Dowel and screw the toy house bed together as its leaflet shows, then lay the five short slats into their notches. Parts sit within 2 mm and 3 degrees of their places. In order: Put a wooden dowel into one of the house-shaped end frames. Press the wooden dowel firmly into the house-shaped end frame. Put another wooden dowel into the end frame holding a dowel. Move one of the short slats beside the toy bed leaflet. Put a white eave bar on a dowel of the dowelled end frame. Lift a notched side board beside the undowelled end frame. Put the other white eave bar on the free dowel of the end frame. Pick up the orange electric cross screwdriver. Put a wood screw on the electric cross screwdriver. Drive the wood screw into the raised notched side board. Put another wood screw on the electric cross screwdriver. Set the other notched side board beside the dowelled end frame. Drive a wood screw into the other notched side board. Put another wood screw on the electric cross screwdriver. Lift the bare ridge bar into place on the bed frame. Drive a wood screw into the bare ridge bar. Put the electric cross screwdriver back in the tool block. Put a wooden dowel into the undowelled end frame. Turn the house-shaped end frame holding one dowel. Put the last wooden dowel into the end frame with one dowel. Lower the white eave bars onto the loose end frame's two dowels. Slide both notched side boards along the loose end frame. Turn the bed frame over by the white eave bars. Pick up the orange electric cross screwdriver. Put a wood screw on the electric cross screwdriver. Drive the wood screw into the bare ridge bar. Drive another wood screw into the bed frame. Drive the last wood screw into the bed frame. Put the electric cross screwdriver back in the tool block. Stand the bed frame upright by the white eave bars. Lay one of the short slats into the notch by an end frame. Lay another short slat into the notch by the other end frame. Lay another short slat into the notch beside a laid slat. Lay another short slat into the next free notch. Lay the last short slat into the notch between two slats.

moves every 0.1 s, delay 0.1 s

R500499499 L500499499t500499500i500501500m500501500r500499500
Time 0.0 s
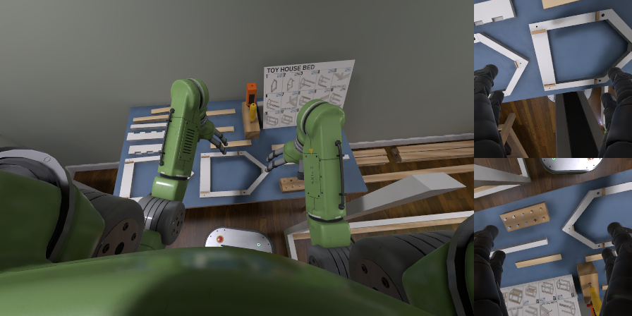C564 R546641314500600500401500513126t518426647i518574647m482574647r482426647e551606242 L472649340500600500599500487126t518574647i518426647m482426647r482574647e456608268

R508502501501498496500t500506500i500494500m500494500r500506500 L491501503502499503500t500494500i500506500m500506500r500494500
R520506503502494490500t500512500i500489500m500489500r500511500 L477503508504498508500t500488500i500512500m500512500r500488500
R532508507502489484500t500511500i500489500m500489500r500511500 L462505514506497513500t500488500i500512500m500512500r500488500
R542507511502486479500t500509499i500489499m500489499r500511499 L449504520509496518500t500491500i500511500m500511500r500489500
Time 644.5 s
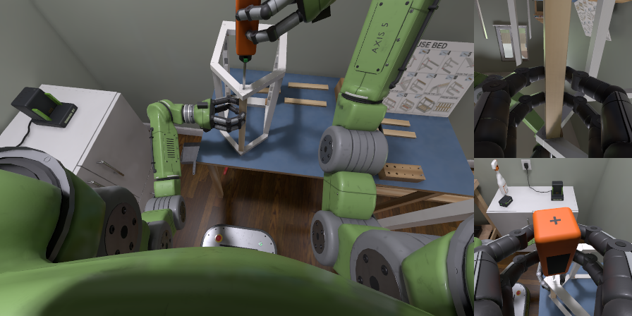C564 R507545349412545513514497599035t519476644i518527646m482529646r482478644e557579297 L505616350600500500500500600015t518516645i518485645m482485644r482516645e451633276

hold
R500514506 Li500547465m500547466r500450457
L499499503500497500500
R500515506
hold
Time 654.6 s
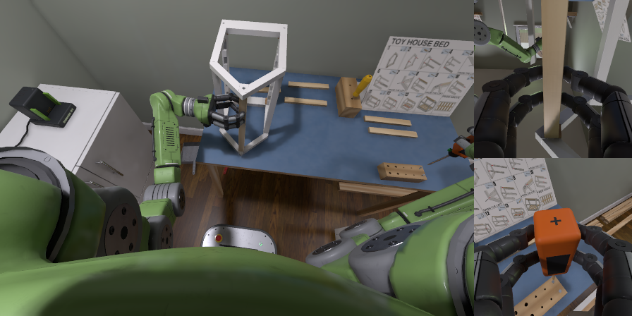C564 R681616323561546565574497433035t519476644i518527646m482528646r482478644e580623254 L505615349599500485515500599015t519515644i518484646m482484646r482515644e450629283

hold
hold
R499502499
R499506499499500499500
R498506499
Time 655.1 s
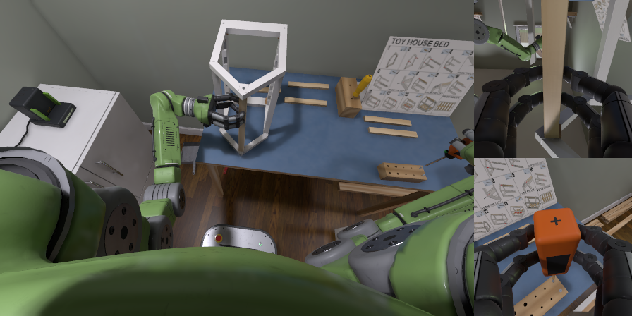C564 R681619323561546565574497433035t519476644i518527646m482528646r482478644e579624254 L505615349599500485515500599015t519515644i518484646m482484646r482515644e450629283

R498504500
R498503499 Lt499465477i500550460m500550460r500452462
R498504499
R499504499
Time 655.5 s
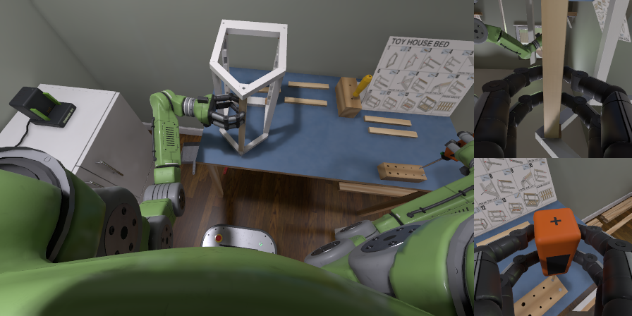C564 R681621323561546564574496433035t519476644i518527646m482528646r482478644e578625254 L505615349599500485515500599015t519515644i518484646m482484646r482515644e450629283

R499506499
hold
R499505499
R499500499
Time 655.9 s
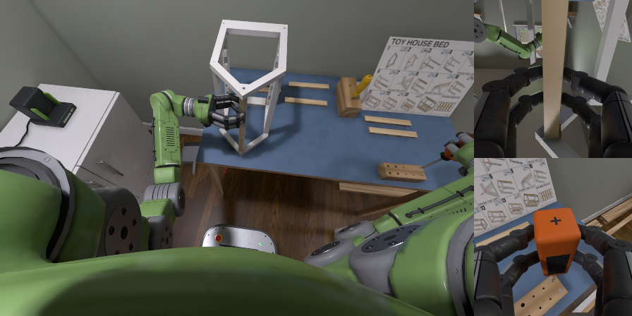C564 R681621323562545564574496433035t519476644i518527646m482528646r482478644e579625254 L505615349599500485515500599015t518515644i518484646m482484646r482515644e451629283

R499495499
R499488499
R499481499
R499477499
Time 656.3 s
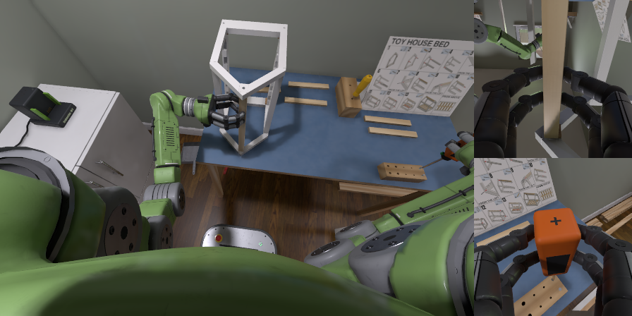C564 R680619323561546564574496433035t519476644i518527646m482528646r482478644e579624254 L505615349599500485515500599015t518515644i518484646m482484646r482515644e450629283

R499476499
R499477499
R498481499
R498488499
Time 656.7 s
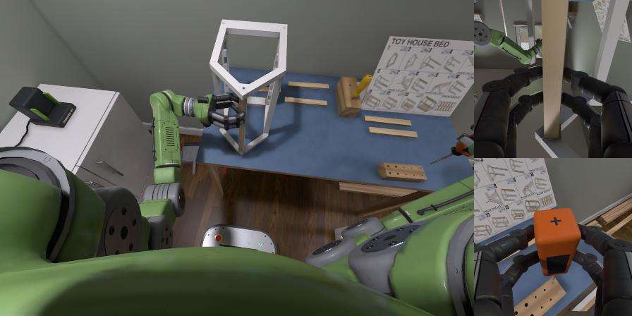C564 R681611323561546564574496433035t519476644i518527646m482528646r482478644e582621255 L505615349599500485515500599015t518515644i518484646m482484646r482515644e450629283

hold
hold
R499503499501499500500
R499509499
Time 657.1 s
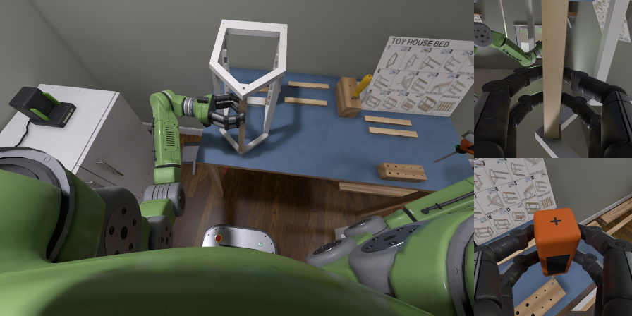C564 R681608323561546564574496433035t519476644i518527646m482528646r482478644e583621255 L505615349599500485515500599015t518515644i518484646m482484646r482515644e450629283

R498518499
R498522499501500500500
R498514499
R499503498
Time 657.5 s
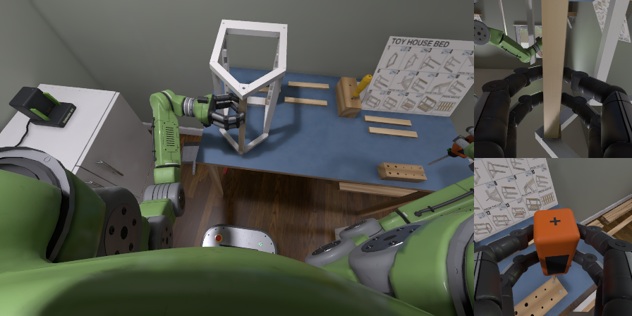C564 R681617323560546565574497433035t519476644i518527646m482528646r482478644e580624254 L505615349599500485515500599015t518515644i518484646m482484646r482515644e450629283

hold
hold
R498502498500497501500
R498505497500495501500
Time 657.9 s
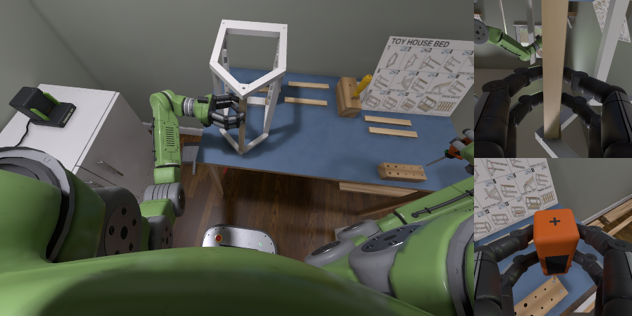C564 R681617323560546565574497433035t519476644i518527646m482528646r482478644e580624254 L505615349599500485515500599015t518515644i518484646m482484646r482515644e450629283

R499506497500497501500 Lt501465477i499550459m499550459
R499504498
R499503499
R498504499
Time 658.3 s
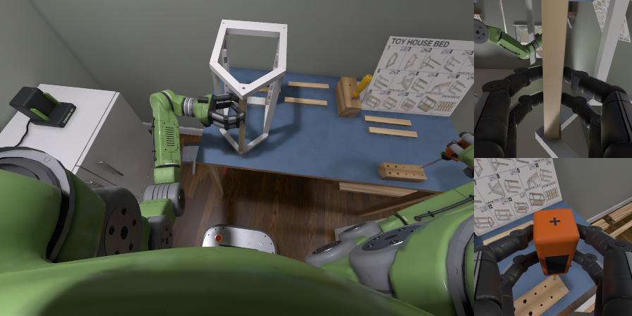C564 R680620323557547568577499437035t519476644i518527646m482528646r482478644e580624253 L505615349599500485515500599015t519515644i518484646m482484646r482515644e450629283

R498505499
R498507499
R499507499
R499506499
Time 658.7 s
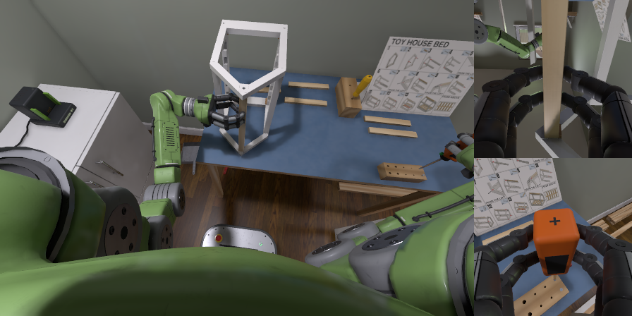C564 R681621323557545568577498437035t519476644i518527646m482528646r482478644e580624253 L505615349599500485515500599015t519515644i518484646m482484646r482515644e451629283

R500501499
R500493499
R500486499
R499480499
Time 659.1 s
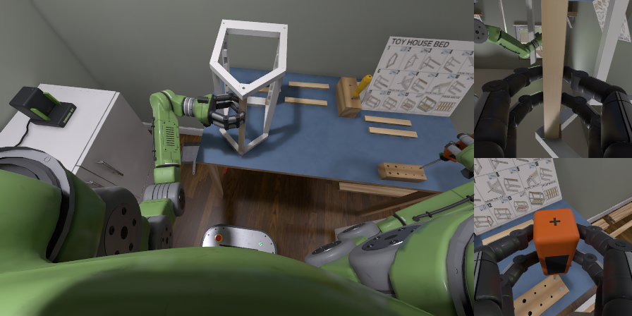C564 R681621323557547568577498437035t519476644i518527646m482528646r482478644e580624253 L505615349599500485515500599015t519515644i518484646m482484646r482515644e450629283

R498477499
R498475499
R499478499
R499482499e508497503
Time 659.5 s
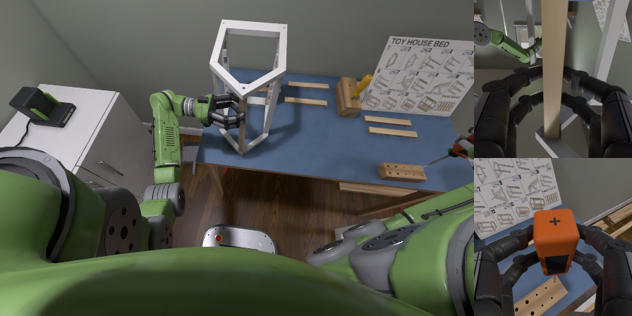C564 R680613323557547568577499437035t519476644i518527646m482528646r482478644e583621254 L505615349599500485515500599015t519515644i518484646m482484646r482515644e450629283

R499489499
hold
R498497499
hold
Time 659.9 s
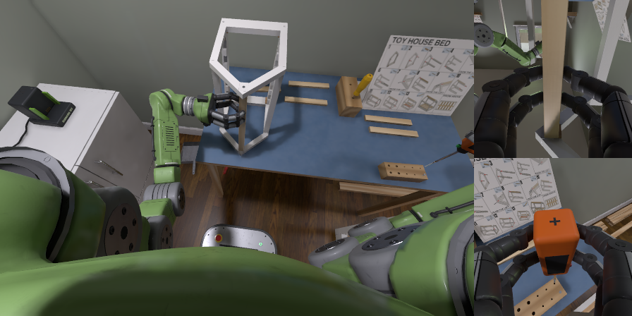C564 R681607323557547568577499437035t519476644i518527646m482528646r482478644e585619255 L505614349599500485515500599015t519515644i518484646m482484646r482515644e450629283

hold
hold
R487488505
R474477511500499500500 Lt499465478m500550458r500453463
R463467517500498499500
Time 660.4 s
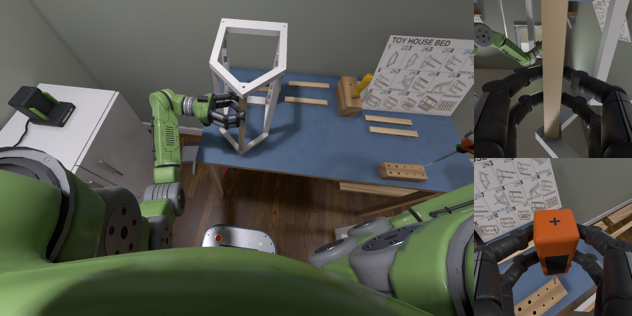C564 R677605325556547568577499437035t519476644i518527646m482528646r482478644e583619256 L505614349599500485515500599015t519515644i518484646m482484646r482515644e450629283

R456463520500498500500
R452461523501498500500
R451462523500498500500
R451463523500498500500
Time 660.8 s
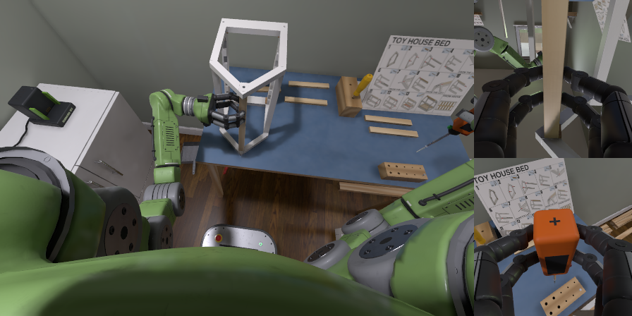C564 R661592333555546569579498438035t519476644i518527646m482528646r482478644e580616259 L505614349599500485515500599015t519515644i518484646m482484646r482515644e450629283

R451463523500497500500e494487520 Le500499501
R450463524e494486522
R450464525500497500500e492484525
R449464524e489480524 Le500499500
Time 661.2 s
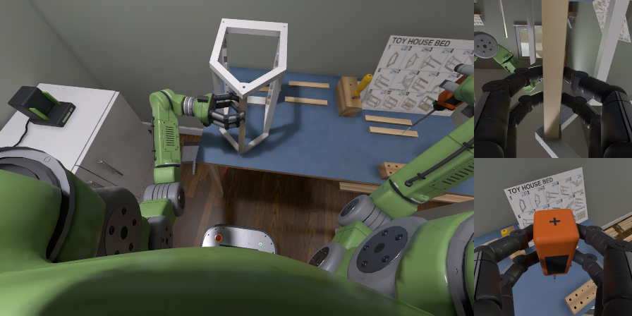C564 R638576345553546571581498441035t519476644i518527646m482528646r482478644e575609270 L505614349599500485515500599015t519515644i518484646m482484646r482515644e450629283

R449466523500497501500e487480525
R449466524e485478526 Le500500501
R449467525500497500500m500446466r500549465
R449468524500497500500
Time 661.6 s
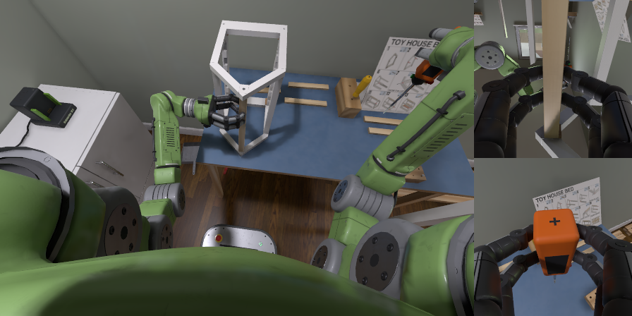C564 R616562356551547573583498444035t519476644i518527646m482528646r482478644e569601281 L505615349599500485515500599015t519515644i518484646m482484646r482515644e450630283

R449468524501497500500
R448469524501497500500
R448470524501496500500
R448470524501496500500
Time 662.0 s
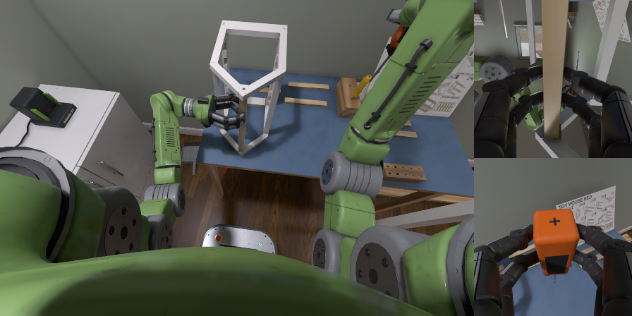C564 R594549367548546575585498447035t519476644i518527646m482528646r482478644e558589291 L505615349599500485515500599015t519515644i518484646m482484646r482515644e451630283

R448471525500496500500e471473525 Le500501501
R447472525500497500500
R447472525501497500500
R447473524501496500500
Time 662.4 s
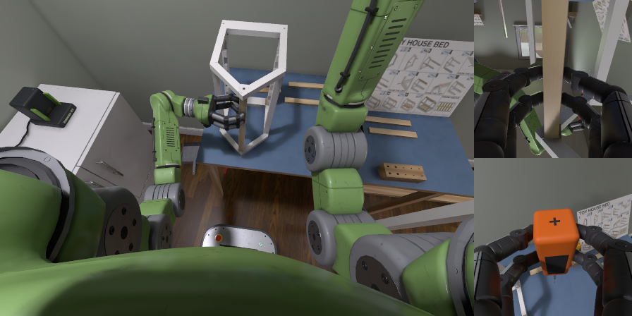C564 R575539378545547576587498450035t519476644i518527646m482528646r482478644e548579298 L505615349599500485515500599015t519515644i518484646m482484646r482515644e451630283

R447474524501495500500
R447476525501495500500
R447477525501496500500
R446479525501496500500
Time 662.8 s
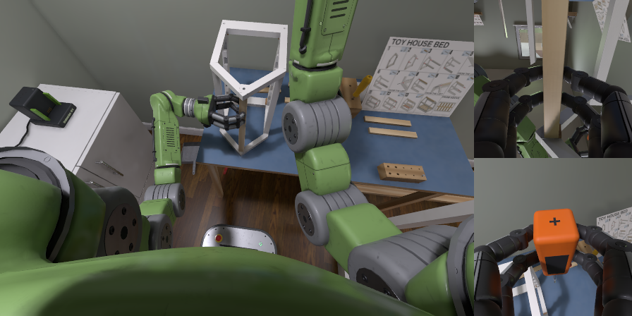C564 R552528389540547579589498455035t519476644i518527646m482528646r482478644e535566304 L505615349599500485515500599015t519515644i518484646m482484646r482515644e451630283

R446480526502495500500
R446482527502494500500
R446484527501494500500
R445488526501493500500
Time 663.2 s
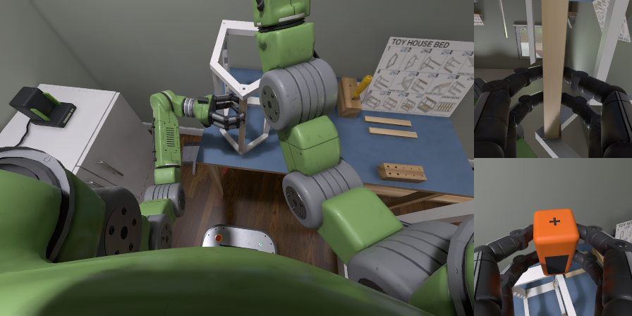C564 R525519403535547581592498461035t519476644i518527646m482528646r482478644e521547307 L505615349599500485515500599015t519515644i518484646m482484646r482515644e451630282

R445492526501492500500
R446499527501491500500
R450508525502491500500
R461521520502490500500
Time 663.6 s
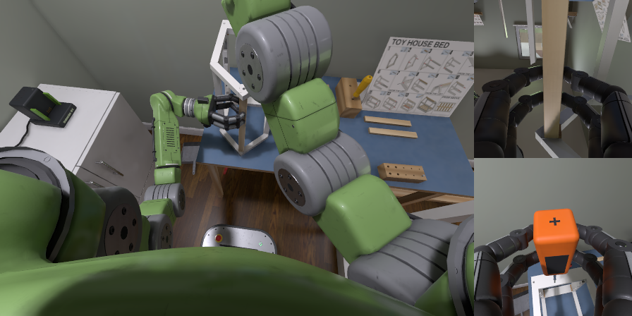C564 R504517414528547584595498470035t519476644i518527646m482528646r482478644e515535308 L505615349599500485515500599015t519515644i518484646m482484646r482515644e451630282

R473530514501489501500
R487532508501491501500
R499527502501494500500
R503516499
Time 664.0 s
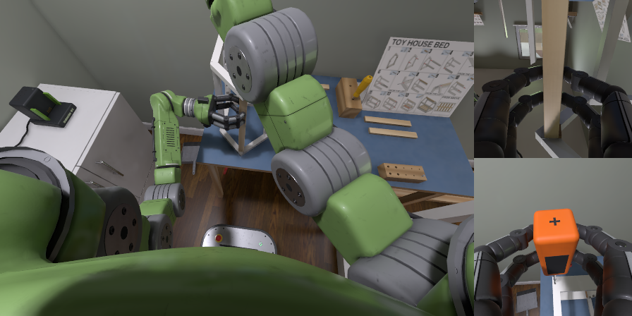C564 R490528421516546587598498483035t519476644i518527646m482528646r482478644e513540309 L506615349599500485515500599015t519515644i518484646m482484646r482515644e451630282

R503505498 Li500550458m500550457r500453464
hold
hold
hold
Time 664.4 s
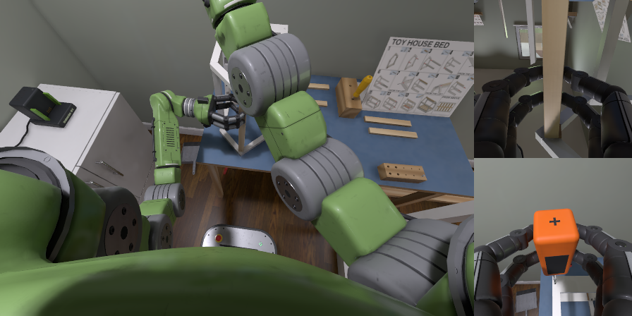C564 R490532421514546588599498485035t519476644i518527646m482528646r482478644e513546309 L505615349599500485515500599015t519515644i518484645m482485645r482515644e451630282

hold
hold
R503499497
hold
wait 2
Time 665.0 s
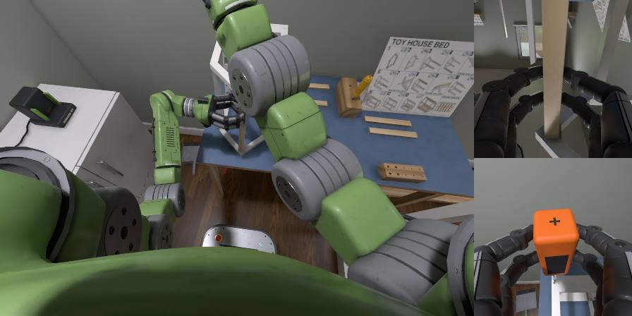C564 R491532421514546588599498485035t519476644i518527646m482528646r482478644e513547309 L505615349599500485515500599015t519515644i518484645m482485645r482515644e451630282

R502498498500500501500
R503499499499500501500
R503500499
R502502498500500501500
R502505498
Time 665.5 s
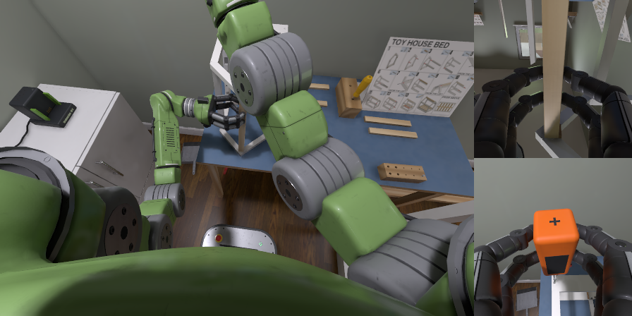C564 R491533421513547587599499485035t519476644i518527646m482528646r482478644e514546310 L505615349599500485515500599015t519515644i518484645m482485645r482515644e451630282

R502506498
R502506498
R501506497
R501506498 L501499500
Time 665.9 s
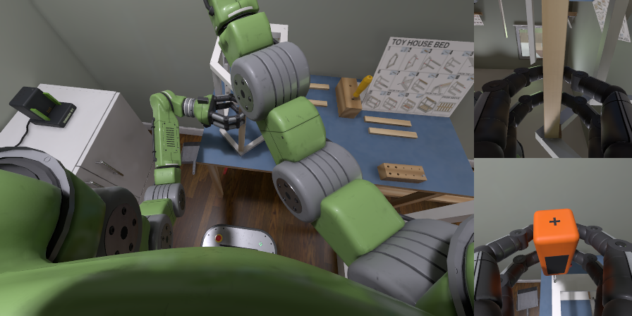C564 R491536421513547588599500485035t519476644i518527646m482528646r482478644e514549310 L505615349599500485515500599015t519515644i518484645m482485645r482515644e451630282

R501508499
R501507500
R501506500 L500499501
R501509501
